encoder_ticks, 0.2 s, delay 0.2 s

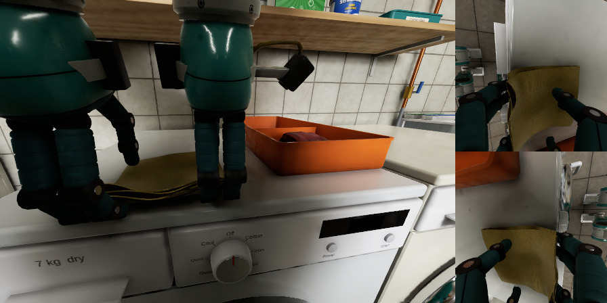R joints 150 41 -113 135 83 -57 -56, 373 -32 36, 34 0 -94, -94 1 -34, 58, tips 0 -40 145, 12 34 147, -12 35 147. L joints 155 47 -123 142 -102 51 123, 368 81 33, 33 0 -95, 95 1 33, 62, tips 0 43 146, 12 -36 147, -12 -37 147. Torso joints 398. Base. Head -10 18. Camera 190 -16 118, 94 -16 -31, -17 -99 0
3755,2513,762,3582,2987,1394,1410,58,0,-40,145,12,34,147,-12,35,147,3808,2588,654,3659,891,2630,3451,62,0,43,146,12,-36,147,-12,-37,147,398,0,0,2048,1935,2252

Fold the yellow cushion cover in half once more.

3755,2510,765,3591,2986,1395,1422,43,0,-32,146,12,26,147,-12,27,147,3775,2604,691,3669,891,2668,3450,48,0,35,146,12,-28,147,-12,-29,147,397,0,0,2048,1935,2252
